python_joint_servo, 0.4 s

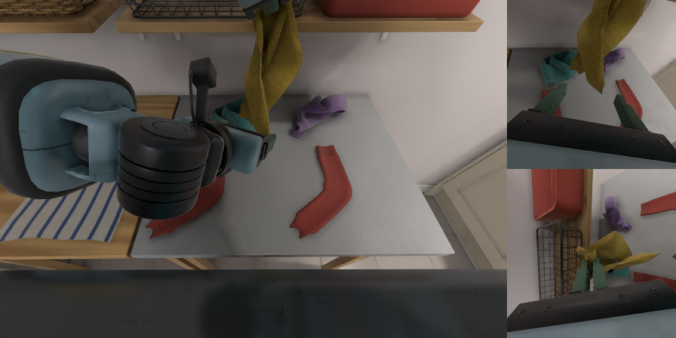R joints 149 9 -89 95 74 -105 -20, 534 -21 376, 70 -25 -67, -71 -26 -65, 7. L joints 129 27 -96 139 -140 84 -84, 448 13 205, 76 -32 -57, -39 -92 1, 87. Torso joints 395. Base. Head 0 56. Camera 190 0 466, 56 0 -83, 0 -100 0
right.servo_j([2.607, 0.152, -1.545, 1.658, 1.295, -1.835, -0.347])
right.gripper.move(0.007)
left.servo_j([2.250, 0.463, -1.674, 2.418, -2.439, 1.464, -1.467])
left.gripper.move(0.087)
torso.move(0.395)
base.move(0.000, 0.000, 0.000)
head.move(-0.002, 0.975)

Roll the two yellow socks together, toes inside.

right.servo_j([2.606, 0.152, -1.545, 1.658, 1.295, -1.835, -0.346])
left.servo_j([2.245, 0.302, -1.687, 2.312, -2.418, 1.634, -1.318])
left.gripper.move(0.078)
head.move(-0.003, 0.972)
